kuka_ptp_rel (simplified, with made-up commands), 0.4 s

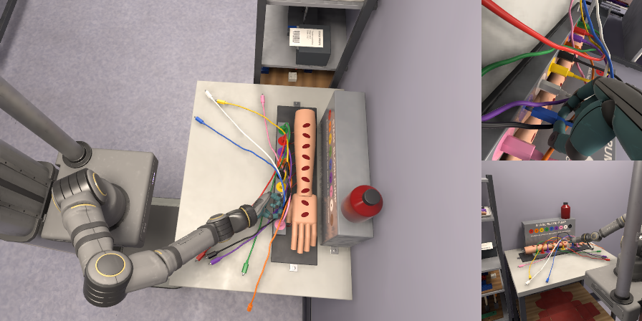R joints 59 65 58 115 135 23 87, 589 41 894, 88 -11 -46, 17 98 9, 0, tips 13 32 90, 16 47 91, 5 38 52. Torso joints 552. Base. Camera 486 -191 1901, -4 35 -94, 100 8 -1

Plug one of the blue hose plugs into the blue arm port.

PTP_REL {A1 0.19, A2 -0.30, A3 0.26, A4 0.13, A5 0.07, A6 -0.19, A7 0.17}
SET_thumb({thumb_x 0.4, thumb_y 3.2, thumb_z -2.1})
SET_index({index_x 0.6, index_y -2.0, index_z -2.1})
